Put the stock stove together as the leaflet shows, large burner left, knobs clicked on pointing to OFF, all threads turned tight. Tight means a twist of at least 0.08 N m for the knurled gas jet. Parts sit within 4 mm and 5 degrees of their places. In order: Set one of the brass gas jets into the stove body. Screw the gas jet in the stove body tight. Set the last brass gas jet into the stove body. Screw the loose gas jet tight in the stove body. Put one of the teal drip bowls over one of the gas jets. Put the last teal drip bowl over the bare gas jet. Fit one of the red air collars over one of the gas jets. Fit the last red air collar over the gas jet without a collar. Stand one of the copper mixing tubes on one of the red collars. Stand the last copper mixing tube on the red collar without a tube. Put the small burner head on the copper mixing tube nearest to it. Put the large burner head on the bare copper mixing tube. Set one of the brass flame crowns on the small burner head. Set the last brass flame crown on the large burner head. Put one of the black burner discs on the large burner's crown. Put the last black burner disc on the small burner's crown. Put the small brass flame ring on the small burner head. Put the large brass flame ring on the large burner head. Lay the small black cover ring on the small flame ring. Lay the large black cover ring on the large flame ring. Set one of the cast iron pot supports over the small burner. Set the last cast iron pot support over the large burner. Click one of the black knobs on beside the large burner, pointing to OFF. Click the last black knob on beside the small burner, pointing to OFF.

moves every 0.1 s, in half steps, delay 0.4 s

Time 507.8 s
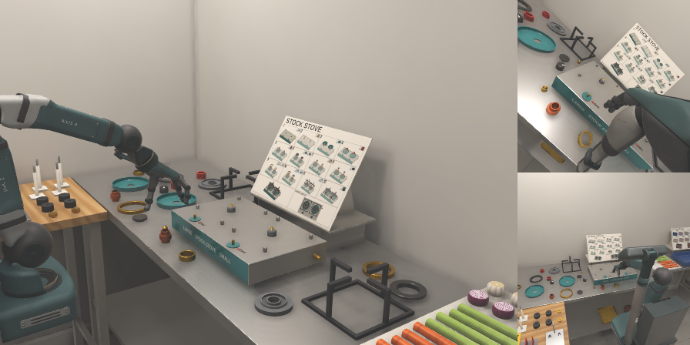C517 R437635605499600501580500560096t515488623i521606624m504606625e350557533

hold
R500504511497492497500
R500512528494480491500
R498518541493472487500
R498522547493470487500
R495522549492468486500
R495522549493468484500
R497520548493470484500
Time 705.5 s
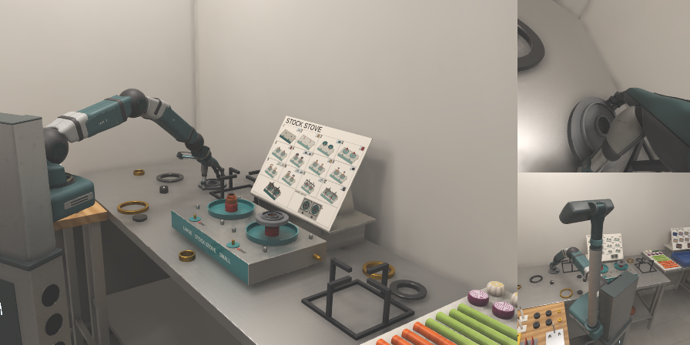C517 R455675775509600497547498588096t516485620i521612620m504611621e397577688

R503402489500502500500
R506398475
R510406453500506500500
R513420434500508500500i498480505
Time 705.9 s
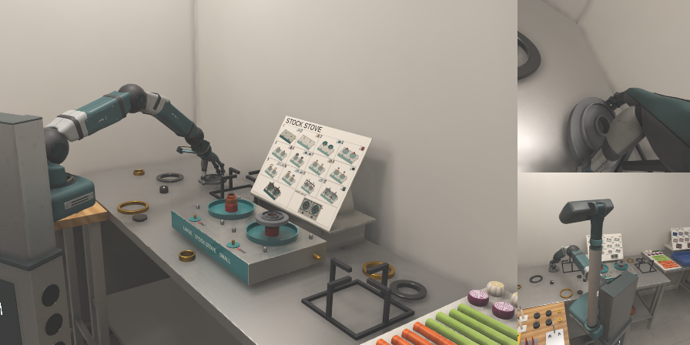C517 R455665775509600497547498588096t516485621i522613620m504612622e396568686

R518440418499510501500
R521460407499512501500
R522476400499514501500
R523486396500514500500
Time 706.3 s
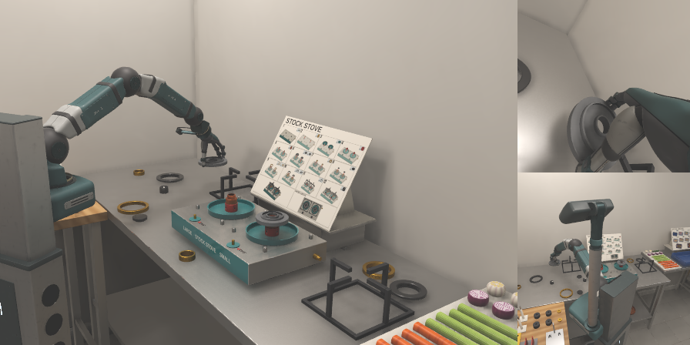C517 R457645768509600497550498587096t516485621i522613620m504612622e393552677

R523490393500514500500
R523492393499516501500
R525492394499516501500
R526492393497516500500
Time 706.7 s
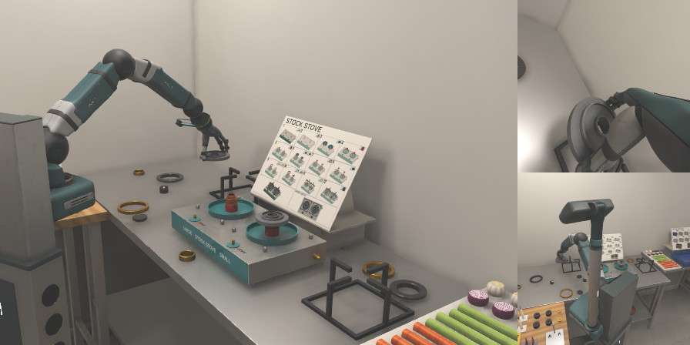C517 R461637748509600496558498582096t516485621i522613620m504611622e391540666

R526490393497516500500
R523490393500518500500
R523492393500520500500
R526492393499520501500
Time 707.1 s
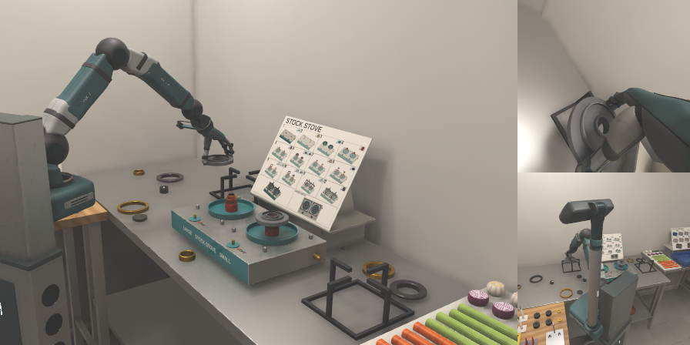C517 R465636725508600495567498574096t516485621i522613620m504611622e390532655

R526490393499520501500
R525490391499520499500
R525490391499520499500
R525492391499520501500
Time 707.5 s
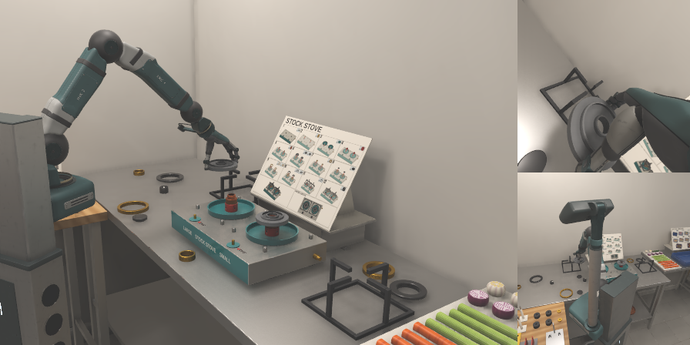C517 R470634702508600494576498564096t516486621i522613620m504612622e389527645

R525494391499522501500t499519503i498479506m501492501
R523498393500522500500
R523506398499520499500
R521518407499518499500
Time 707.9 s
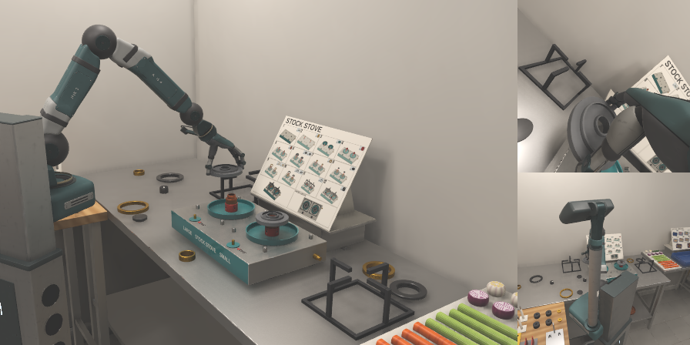C517 R475633680507600493585498552096t516486621i522613620m504612622e387524636

R515530438500512500500
R506534472
R503522492
R501506496500500500500
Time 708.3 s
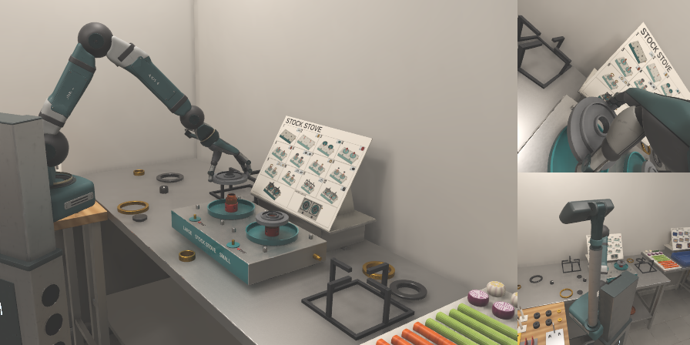C517 R480634658506600492593498538096t516486621i521613620m504612622e388523630

R500498497
Rt498518502m502492501
R500500500
R499504499501502501500
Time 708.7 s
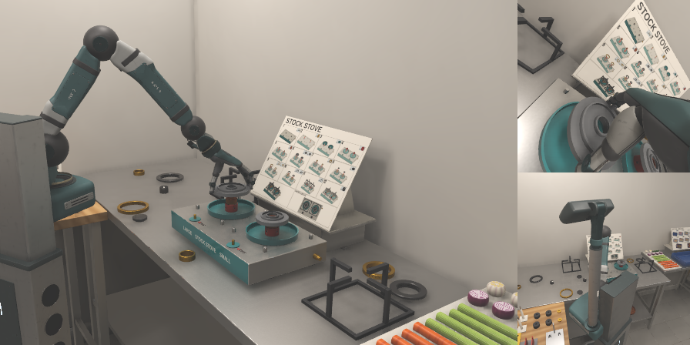C517 R481640653505600492594498534096t516486621i521613620m504612622e392525630

R499508499503506500500
R499510499503504500500
R499508499
R500506500
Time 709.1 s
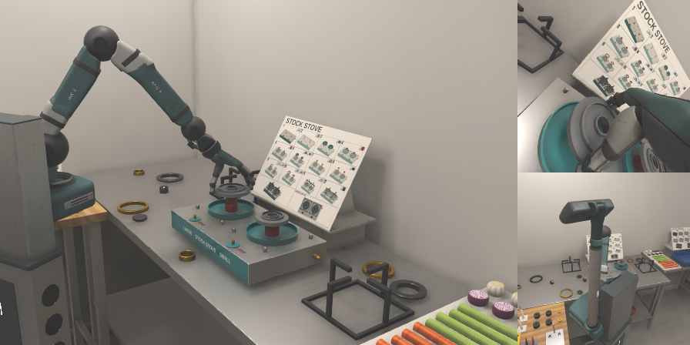C517 R481640652505600492594498534096t516486621i522614620m505612621e392525630

R500506500t498517503i498477506
hold
hold
hold
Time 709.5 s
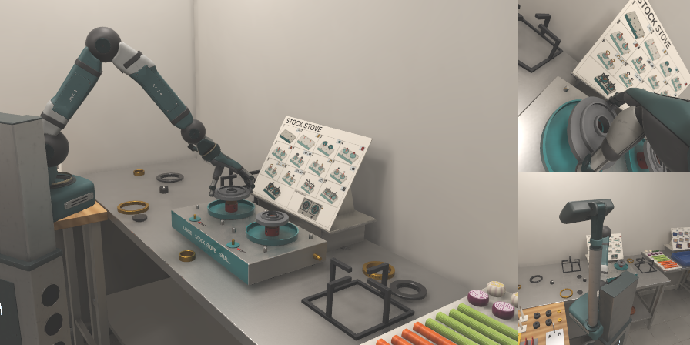C517 R481642652504600493595498532096t516486621i522614620m505612621e394526630

R499504501
R499510501
hold
R497502500t500515503i498485504m501495501
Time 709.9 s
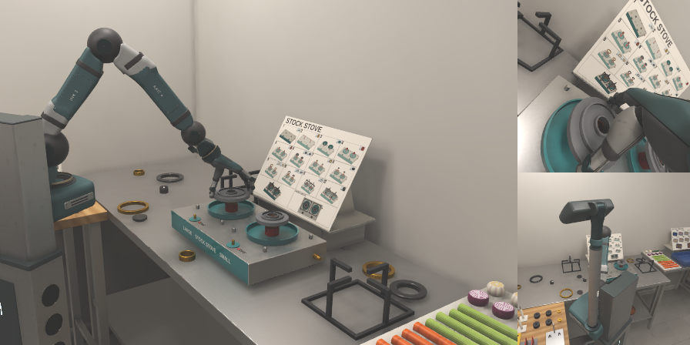C517 R481643652505600493595498532096t515485621i522612620m505611622e394526630

Rt500505501i499495501m500498500
Rt500499499i500501499m500501499
Rt500496498i500503498m500503498
Rt500494497i500504497m500505497
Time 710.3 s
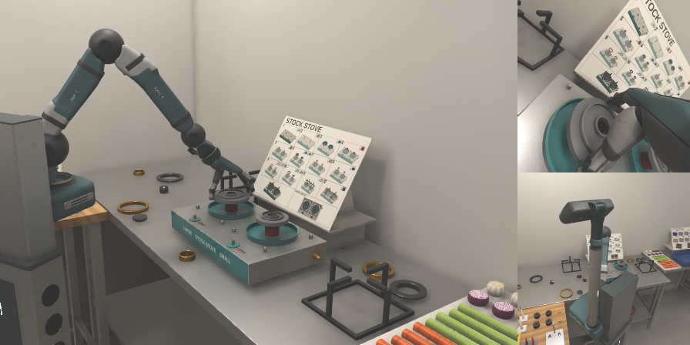C517 R481645652504600493595498532096t515484621i522612621m505611622e395527631

R500498500t499491495i500506496m500508495
Rt499493496i500504497m500505497
Rt498497498i499502499m500502499
Rt501500499
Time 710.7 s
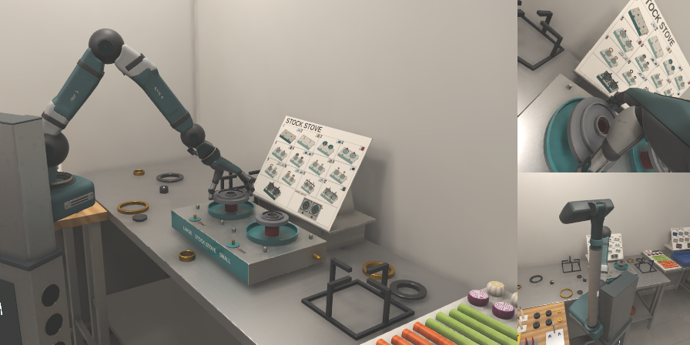C517 R481645652505600493595498532096t515482619i522615619m505613620e395527631

Rt501500500
hold
hold
R500476500
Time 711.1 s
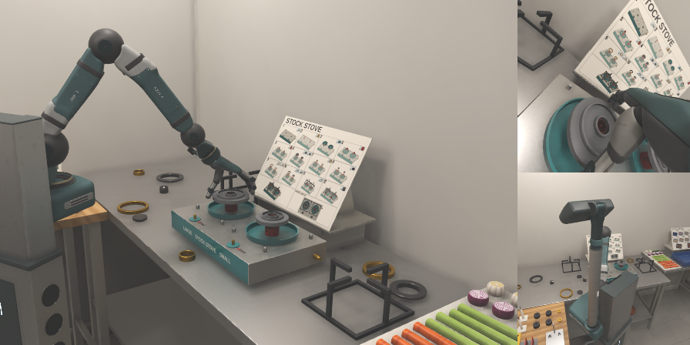C517 R481645652505600493595498532096t515475615i521619616m504619617e395527631

R500454500
R499448499
R500456500
R500474500
R500490500
hold
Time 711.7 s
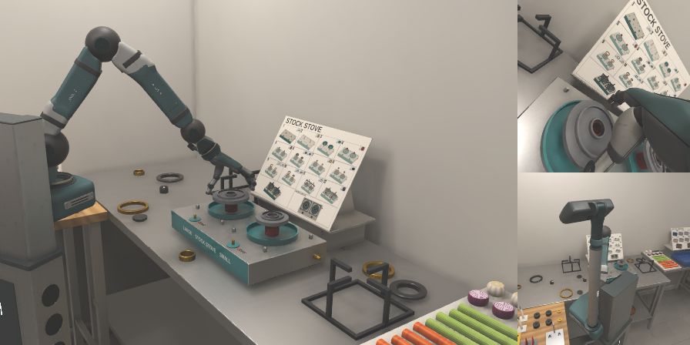C517 R481638652505600493595498532096t515474615i521619616m504619617e390524629

hold
hold
Rt500502501i501498502m500500501
Rt500505504i502494505m500497503
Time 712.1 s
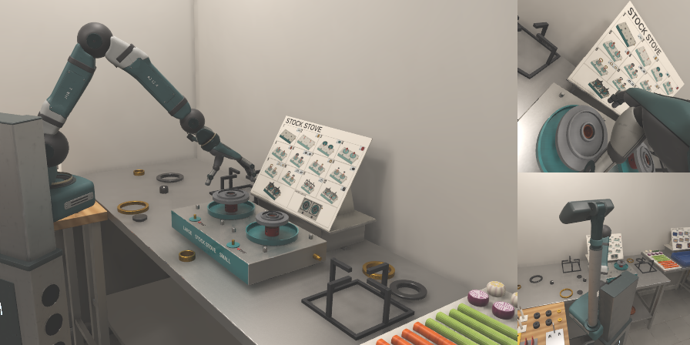C517 R481634652505600493595498532096t515474615i521619616m504619617e388523629

Rt503509506i502489507m501492506
Rt501511506i502488506m502489506
Rt501509504m502490505
Rt499506502i501496502
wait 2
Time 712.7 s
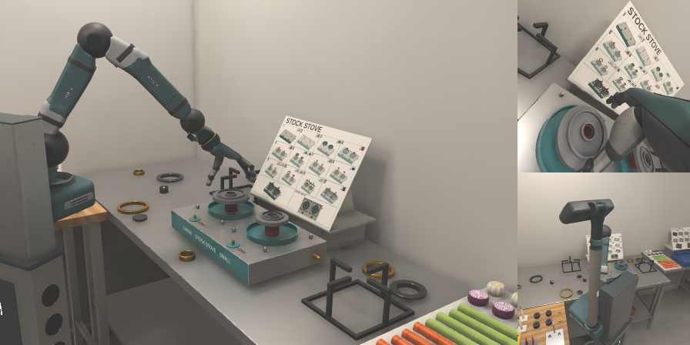C517 R481634652505600493595498532096t516480620i523612621m505614621e388523629

hold
R494486489503504500500t499510501i500495501m500493500
R485476473504510501500t499518501i500488501m500487500
R469480449507518501500i500487501m500487500
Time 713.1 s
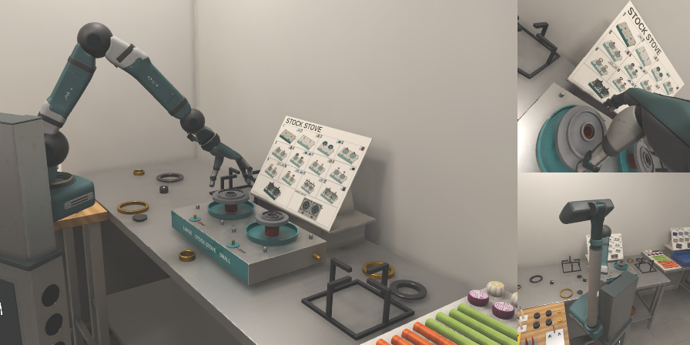C517 R481634652505600493595498532096t516488623i524606624m507606625e388523629

R458492429508526503500t500507500i500488500m500488500
R453502418510530501500t500503500i500500499m500499500
R453508415510532501500t501510500i500497500m500496500
R454512416510532501500t500503500i500496500m500496500
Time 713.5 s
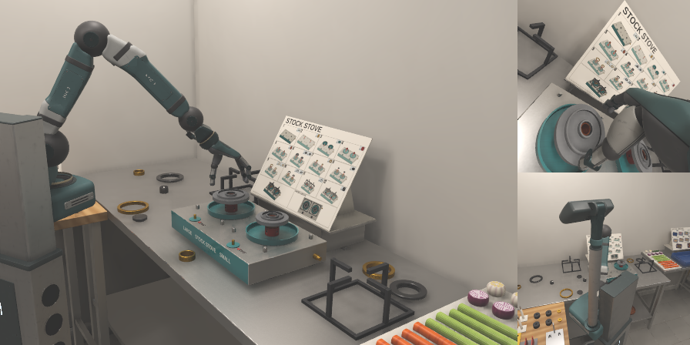C517 R478631648504600495596498526082t515500624i524597626m507597625e383520626

R455516418508532503500t500509500
R455520418508532503500t500497500
R457526419508532500500
R457540422508532500500
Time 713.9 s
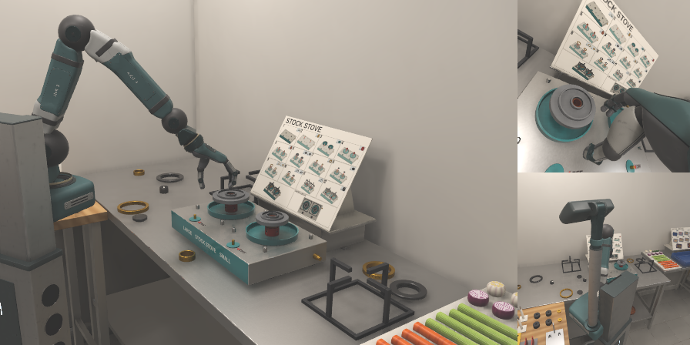C517 R468631632503600502600497503066t515509624i524591625m507591625e375517622

R461556426507530501500
R468572439506526500500
R475584452504520499500
R483590466501512499500
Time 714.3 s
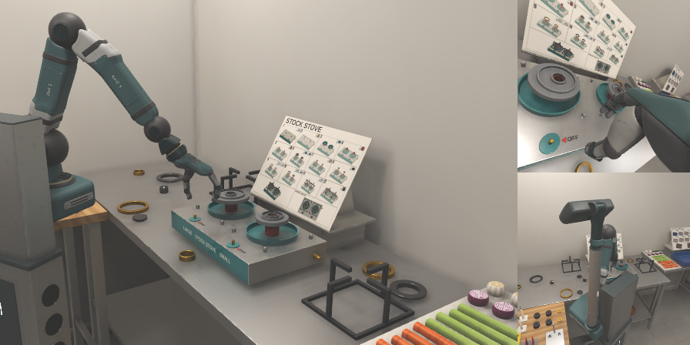C517 R459636616503600509598498479063t515509624i524587625m506587625e373517618

R492588480500506500500
R496572490
R496548496
R497524497
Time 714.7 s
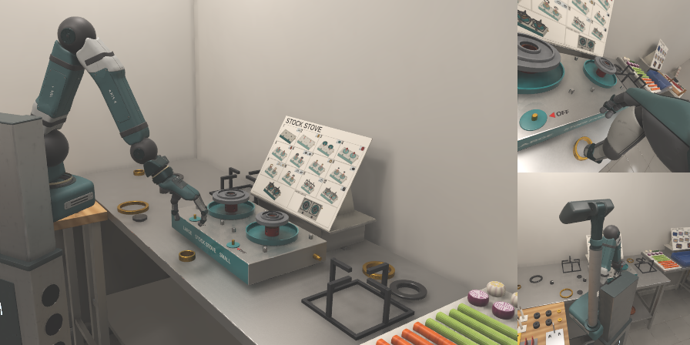C517 R452652605506599513593500462064t515508624i524587625m506587625e387523613

hold
hold
R500500500
R500502500
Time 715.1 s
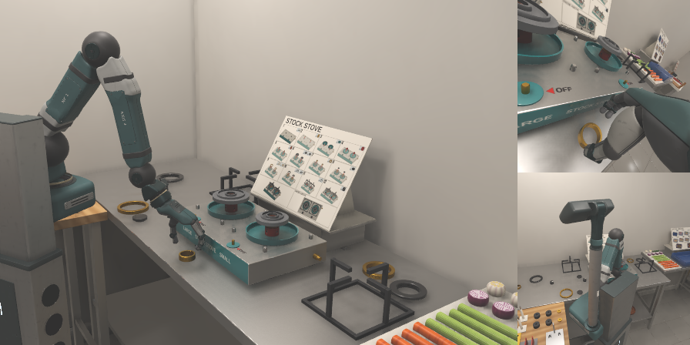C517 R451666603505599513592500461064t515508624i524587625m506587625e399530609

R500514500
R500528500t500506500i500495500m500495500
R501530501
R499524501i500495500m500495500
R499516501t500505500i500495500m500495500
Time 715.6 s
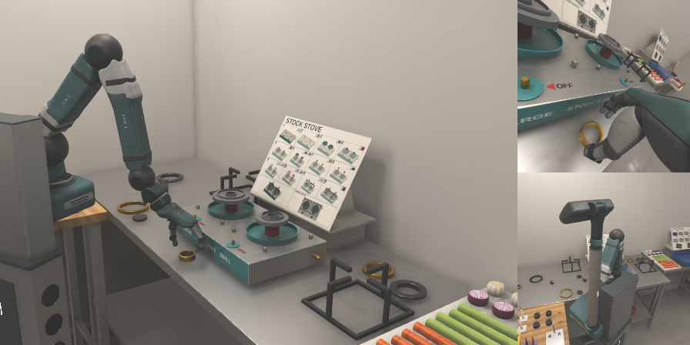C517 R451668603506599513592500461064t515508624i524587625m506587625e400531609

R500508500i500495500m500495500
Rt500504500i500495500m500495500
Rt500503500i500495500m500495500
Rt500504500i500495500m500495500
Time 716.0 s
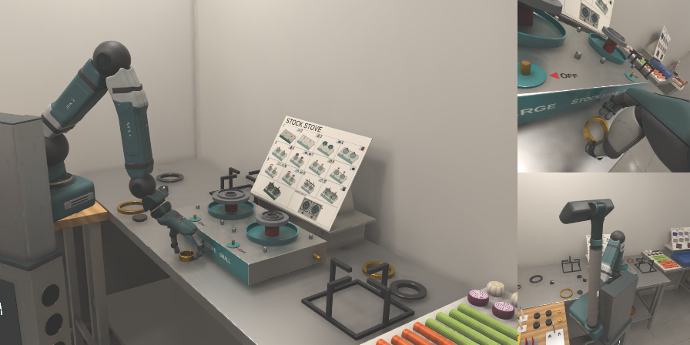C517 R451673603506599513592500461052t515514624i524581625m506581625e405535608

Rt500501500i500499500m500499500
Rt500506499i500499499m500499499
Rt500510499i499497499m500497499
Rt500511499
Ri499494500m500494499
Rt501510499
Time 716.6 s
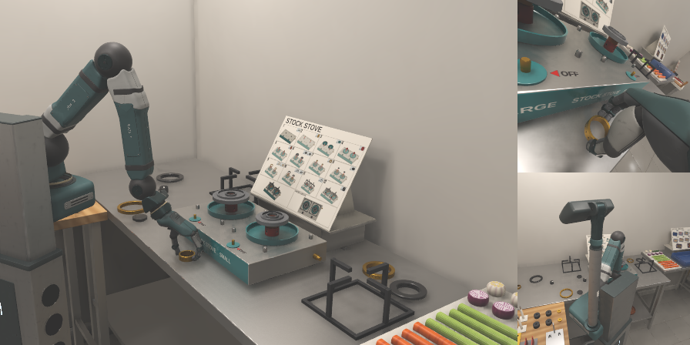C517 R452673603506599513592500461045t515516624i524576626m506576625e405535608

hold
R500496500i500494499
R500478500
R500456500
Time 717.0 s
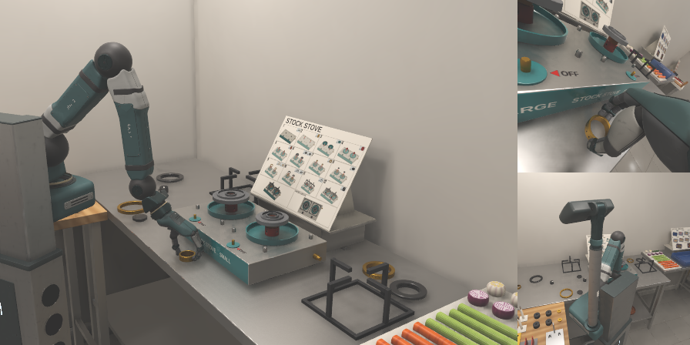C517 R452673603506599513592500461043t515518624i523576626m506576625e405535608

R503434500
R508420500
R530412502500498500500
R552412502500496500500
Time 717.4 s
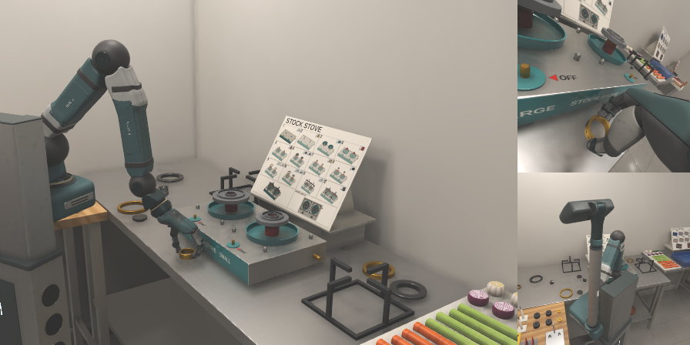C517 R452669603506599513592500461043t515517624i524575625m507575625e401531609

R572424502501496501500
R585438503501496501500
R596450504500494500500
R599460504499494499500
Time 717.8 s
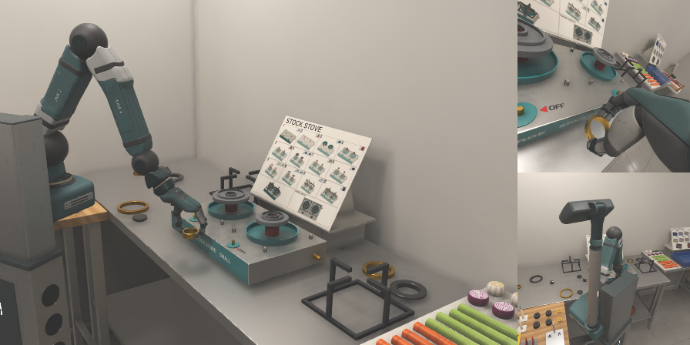C517 R458650603506599513592500462043t515517624i524575625m507575625e386522613

R600466505
R602468504501496499500
R602470504499496499500
R603472505500496497500
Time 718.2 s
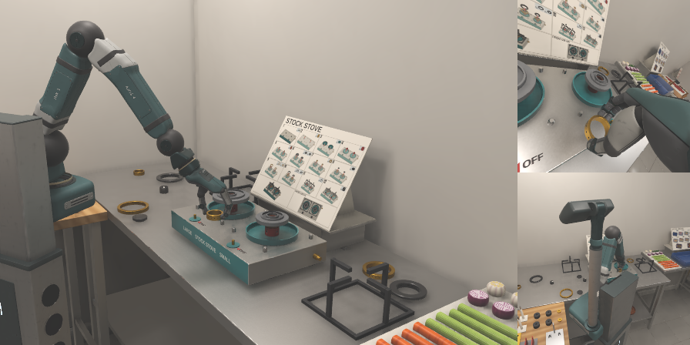C517 R478639604504599513594500466043t515517624i524575625m507575625e388523614

R602482504500496497500
R592496502
R558516502
R524532502
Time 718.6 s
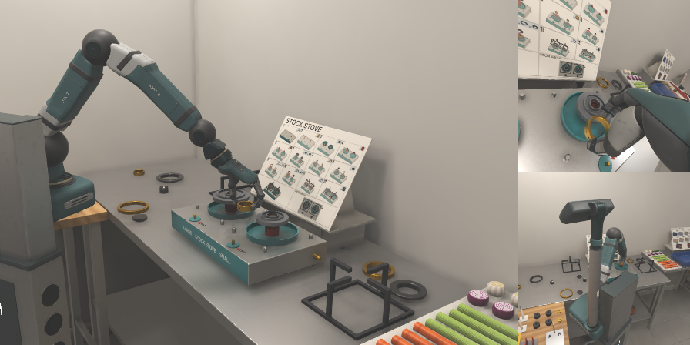C517 R500632605504599513595500468043t515517624i524575625m507575625e399529614

R504524501
hold
hold
R500498500
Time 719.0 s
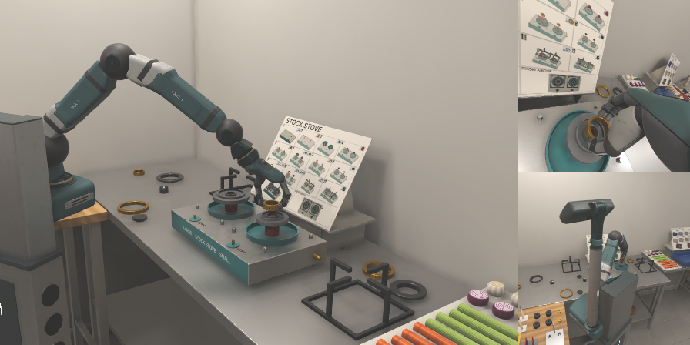C517 R514635605504599513595500470043t515517624i524575625m507575625e408537613

R500500500
R501506499501502501500
R500510497
R499512499
R499510501501502499500
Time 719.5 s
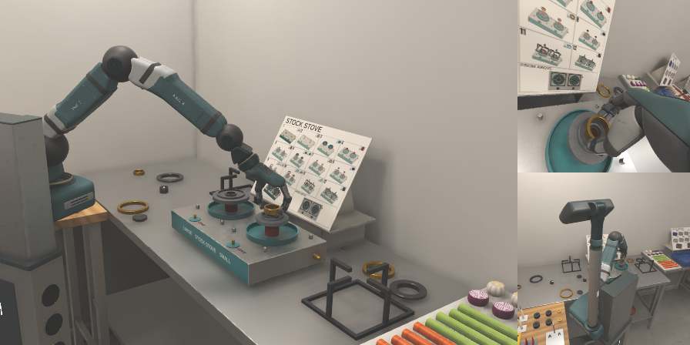C517 R514636605505599513595499469043t515517624i524575625m507575625e409538613

R500508500
R500506500500500500500
R500504500t502511498i499495499
hold
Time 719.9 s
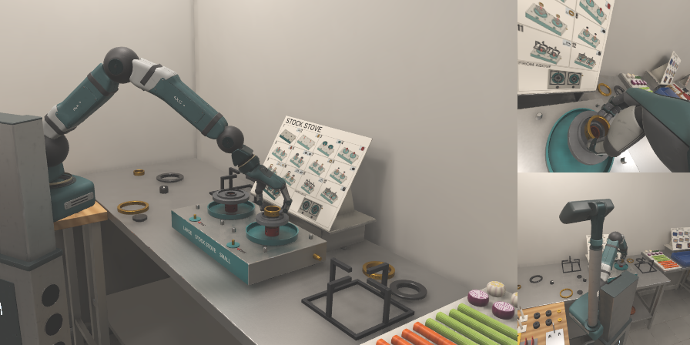C517 R514639605504599514595500468043t515517624i524575625m507575625e410539613

hold
hold
R500500500
hold
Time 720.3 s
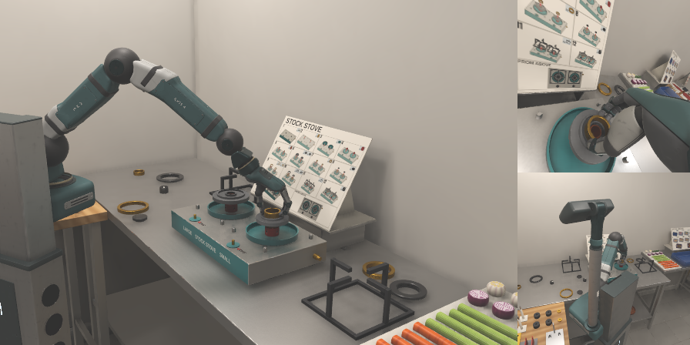C517 R514640605505599514595500468043t516517624i524575625m507575625e410539613

hold
Rt500508499i500496500m500497500
Rt500503500i500499500m500499500
Rt500499500i500501500m500501500
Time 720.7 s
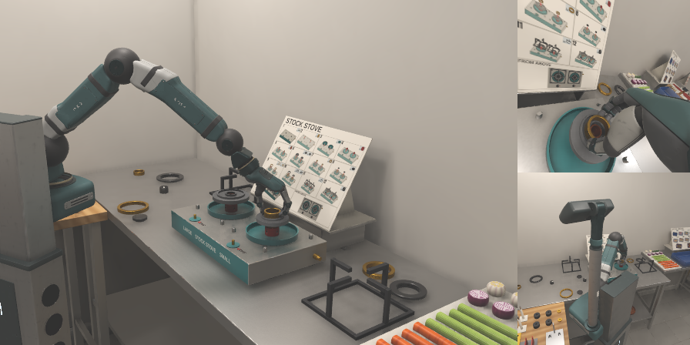C517 R514640605505599514595500468043t516517624i524575625m507575625e410539613

Rt500497500i500503500m500503500
Rt500495500i500505500m500506500
Rt500493500i500507500m500509500
Rt499495500m500510500
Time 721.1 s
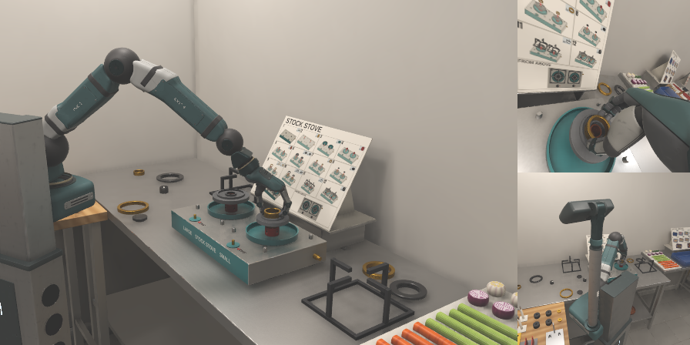C517 R514640605505599514595500468044t516516624i524576626m507575625e410539613

Rt499498500m500509501
Rm500508501
Rm500500501
Rm500497500
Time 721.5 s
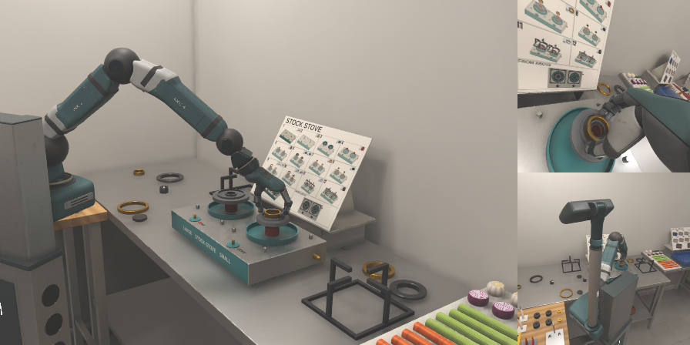C517 R514639605505599514595500468057t516510624i524582625m507581624e410539613

hold
hold
R500480500t500498500i500503500m500501500
R496462504m500502500
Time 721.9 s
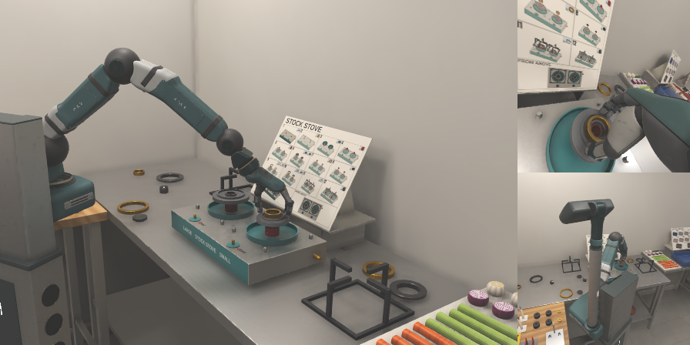C517 R514640605505599514595500468060t515510624i524583625m507586626e410539613

R486458525499494501500t500498500
R474462551496486501500
R464472569493480501500
R460482579493478501500
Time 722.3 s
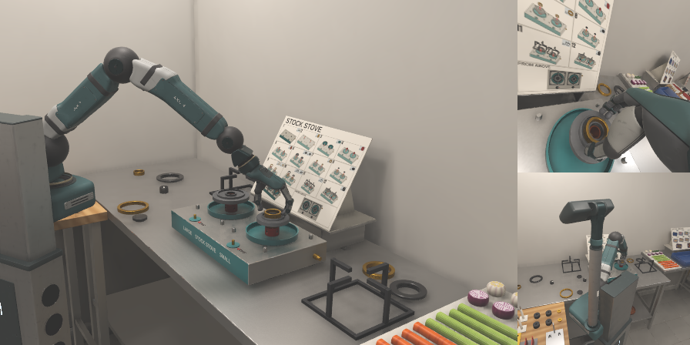C517 R514636605505599514595500468062t515509624i524585625m507585625e408537613

R460492579494478503500
R464496575496480501500
R470498561496484501500
R478498544497488500500
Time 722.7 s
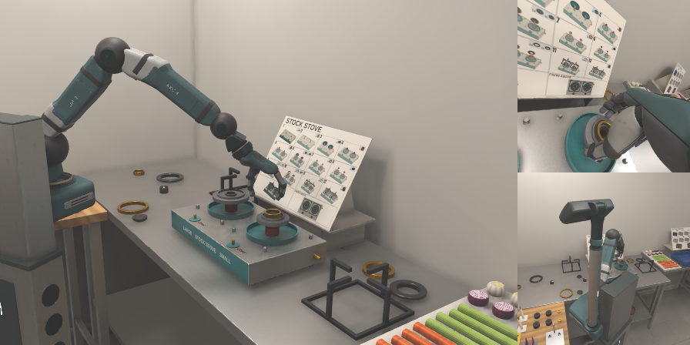C517 R506629619503599511598499481063t515508624i524586625m507586625e401531618

R490500524499494501500
hold
R500500503
R499498501500500500500
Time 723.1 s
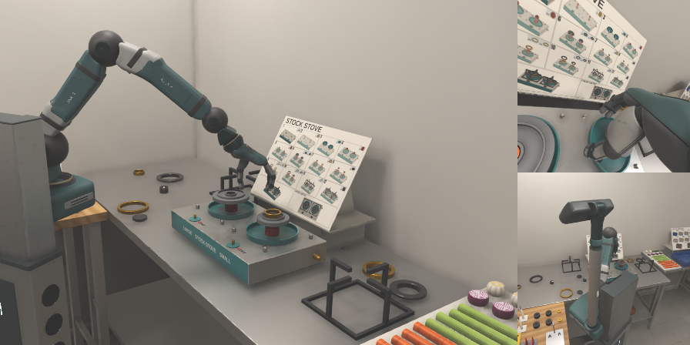C517 R500629631501600508600499494063t515508624i524586625m507586625e397528622

hold
B500500505
B500500513
B500500523
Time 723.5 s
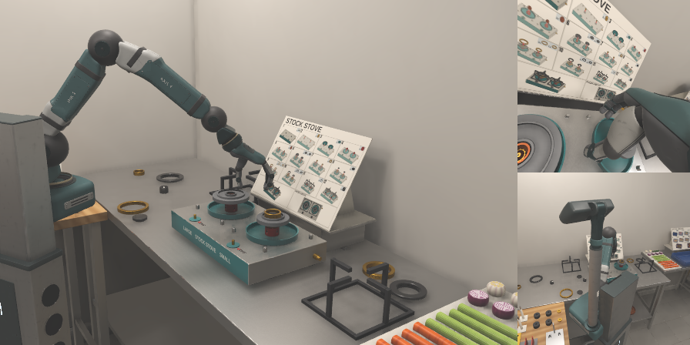C517 R499629632500600507600500495063t515508624i524586625m507586625e397528623

R500500503 B500500532
B500500541
B500500549
B500500556
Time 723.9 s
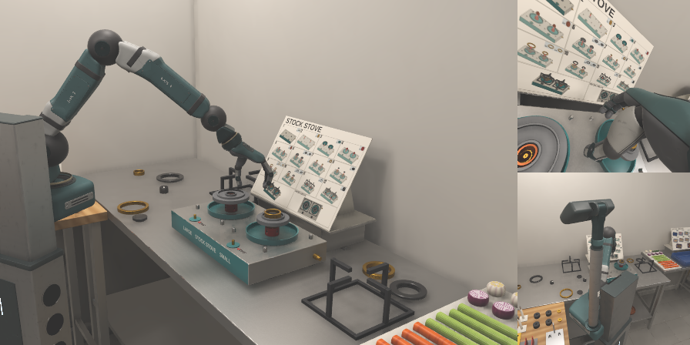C517 R498629638500600508600500498063t515508624i524586625m507586625e396528625

B500500562
R499500501 B500500568
B500500573
B500500577
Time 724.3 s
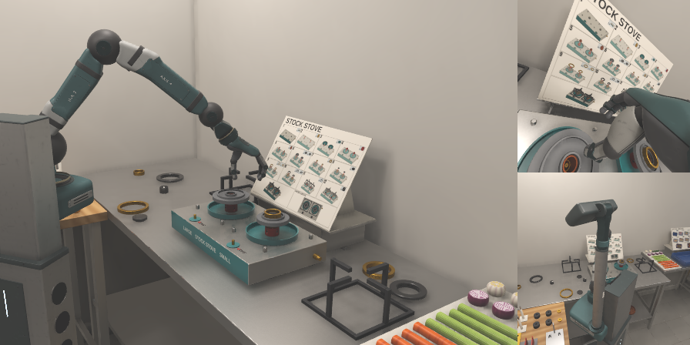C517 R492629660499600508599500513063t515508624i524586625m507586625e393528632

B500500579
B500500581
B500500581
B500500581
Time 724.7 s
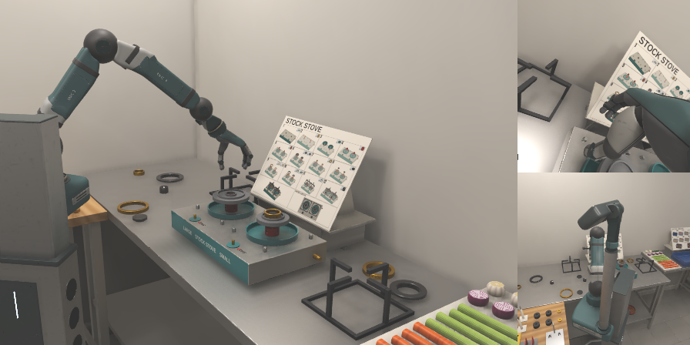C517 R477629691497600507594500534063t515508624i524586625m507586625e386528642

B500500579
B500500576
B500500571
B500500566
